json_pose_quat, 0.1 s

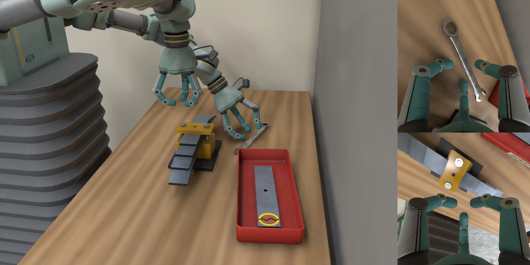R 446 43 1012, 0 0 -100, 0 -100 0, 27, tips 0 -22 132, 19 11 132, -18 11 132. L 600 226 863, 58 -10 -81, 79 -14 59, 48, tips 0 32 147, 27 -15 146, -29 -16 146. Base. Camera 698 -824 1368, -21 87 -44, 98 21 -4
{"right": {"position": [0.446, 0.043, 1.012], "rotation": [0.001, 1.000, 0.001, 0.000], "gripper": 0.027, "thumb": [0.000, -0.022, 0.132], "index": [0.019, 0.011, 0.132], "middle": [-0.018, 0.011, 0.132]}, "left": {"position": [0.600, 0.226, 0.863], "rotation": [0.239, 0.728, 0.611, 0.200], "gripper": 0.048, "thumb": [0.000, 0.032, 0.147], "index": [0.027, -0.015, 0.146], "middle": [-0.029, -0.016, 0.146]}, "base": [0.000, 0.000, 0.000]}

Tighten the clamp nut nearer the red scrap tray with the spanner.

{"right": {"index": [0.019, 0.010, 0.132]}, "left": {"position": [0.597, 0.227, 0.863], "rotation": [0.239, 0.728, 0.611, 0.199], "gripper": 0.055, "thumb": [0.000, 0.033, 0.146], "index": [0.031, -0.017, 0.147], "middle": [-0.033, -0.019, 0.146]}}
